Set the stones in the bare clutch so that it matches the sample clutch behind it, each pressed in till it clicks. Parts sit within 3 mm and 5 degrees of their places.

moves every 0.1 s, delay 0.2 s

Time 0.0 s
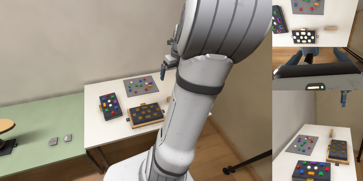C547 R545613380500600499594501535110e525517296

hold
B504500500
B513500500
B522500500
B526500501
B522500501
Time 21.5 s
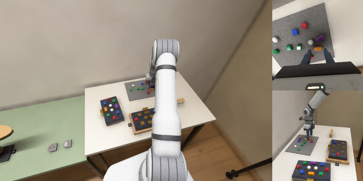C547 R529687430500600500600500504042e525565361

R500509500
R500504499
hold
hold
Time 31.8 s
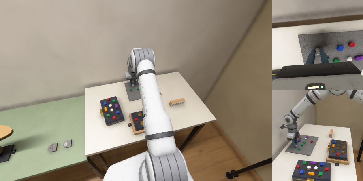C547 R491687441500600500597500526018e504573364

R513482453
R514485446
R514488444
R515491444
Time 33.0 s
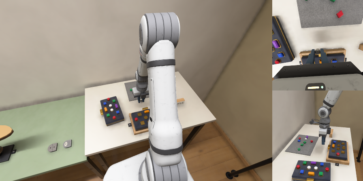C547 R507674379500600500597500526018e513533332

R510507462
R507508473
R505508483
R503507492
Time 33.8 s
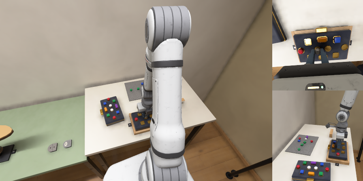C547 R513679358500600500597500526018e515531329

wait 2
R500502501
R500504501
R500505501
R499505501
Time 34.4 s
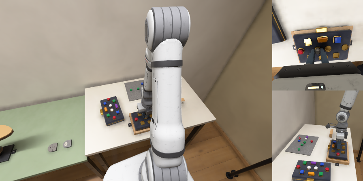C547 R513679359500600500597500526018e515532330

R500506500
R500507500
R500508500
R500508500
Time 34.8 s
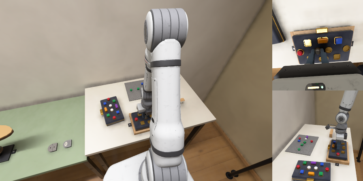C547 R512681359500600500597500526018e515533332

R500509501
R500508501
R500505500
R500501500
R500499500
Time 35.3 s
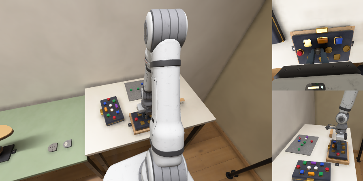C547 R512681359500600500597500526018e515533332

R500498500
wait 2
R500498500500500500510
R500498500500500500508
hold
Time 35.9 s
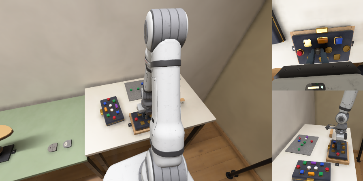C547 R512681359500600500597500526018e515533332

hold
R500497500
R500492500
R501488506500501500503
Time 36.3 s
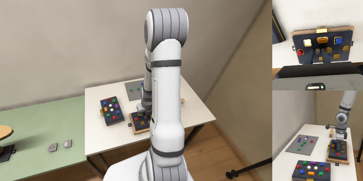C547 R512680359500600500597500526026e515532331

R502488518500503500500
R502492534500505500500
R503496547500507500500
R503498554500509500500
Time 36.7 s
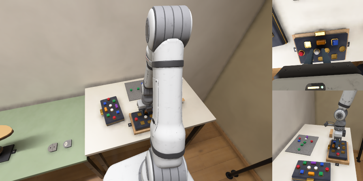C547 R513676368500600500598500521029e516531329

R504499556500509500500
R504501556501509500500
R504502556501509500500
R504503556501509500500
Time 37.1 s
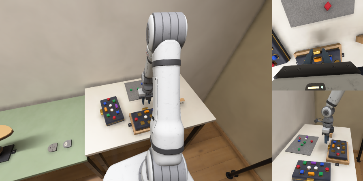C547 R514676388500600500600500510029e517538338

R504503556500509500500
R504504555500509500500
R504505555501509500500
R504506555501508500500
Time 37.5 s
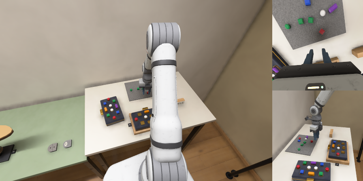C547 R516677411500600499600500497029e518548349

R504506555501508500500
R504507555500509500500
R503508553500509500500
R503509547501507500500
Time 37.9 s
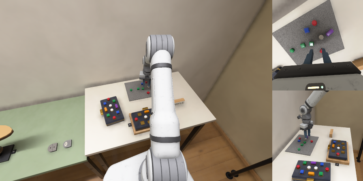C547 R518680436500600499599500483029e519563360

R502510539501506500500
R502509528501505500500
R501508517501503500500
R501505508
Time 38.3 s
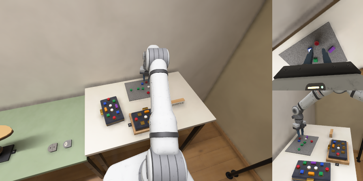C547 R519685451500600499597500475029e519580368

hold
R500500501
hold
hold
hold
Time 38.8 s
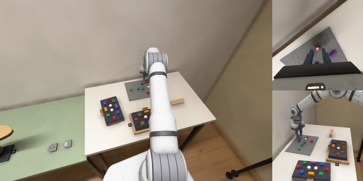C547 R519686452500600500597500475029e519583369

R500509500500501500500
R501517500
R501518500
R500511500
R500504500
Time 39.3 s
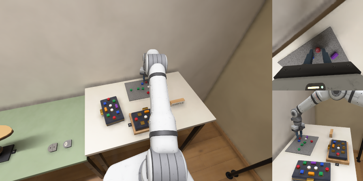C547 R519691452500600500597500474029e519587370

hold
hold
R500500499500500500470
hold
R500499500
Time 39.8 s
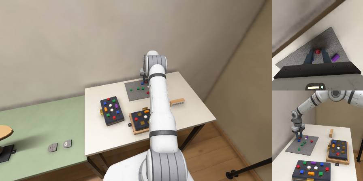C547 R519692452500600500597500474029e519588370

hold
hold
hold
hold
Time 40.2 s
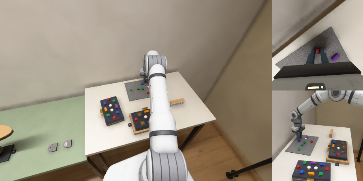C547 R519692452500600500597500474018e519588370

hold
R500491500
R500482498
R502476491500498500500
R504477480500496500500
R507479467500494500500
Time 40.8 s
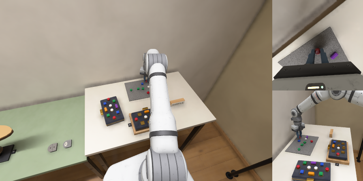C547 R519686451500600500597500475018e519582369

R509482456500492500500
R511485450500491500500
R511488448499492500500
R511491448499492500500
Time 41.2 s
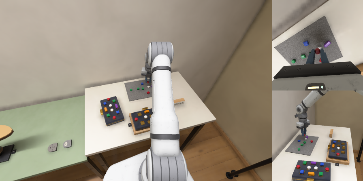C547 R522679435500600501599500485018e521563360

R511493448499491499500
R511494448499491499500
R511494448499492500500
R511495448499492500500
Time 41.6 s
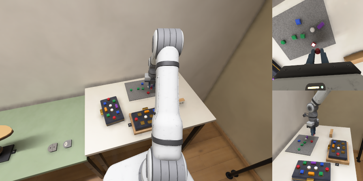C547 R527675411500600500600500499018e524548349

R511497448500491500500
R511498448500491500500
R511499448499492500500
R511501449499492500500
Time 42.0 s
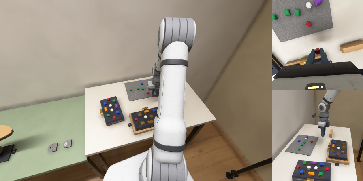C547 R531674392500600501600500509018e526538339

R510503451499492500500
R509505457500493500500
R507507465500494499500
R505509475500495499500
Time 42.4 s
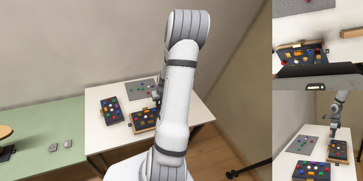C547 R536675373500600501598500520018e529532331

R503509485499497500500
R502507493
R501504497500499500500
R500502499
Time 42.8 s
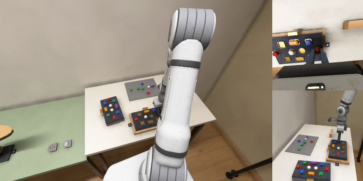C547 R537678365500600500597500525018e531533331

hold
hold
hold
hold
R501501501
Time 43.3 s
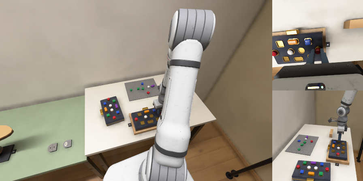C547 R537679365500600500597500526018e531533331

R501504502499500500500
R501505501
R501505500
R500506499
R500507500
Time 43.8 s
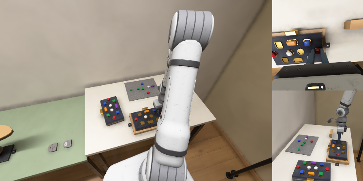C547 R538680365500600499597500526018e531534333

R500506500
R500507500
R500507500500500500500
hold
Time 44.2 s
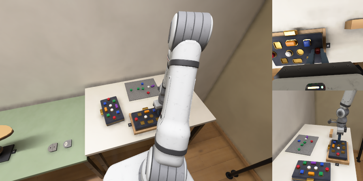C547 R537681366500600500597500526018e531535334

R500504500
R500500500
R500499500
R500497500
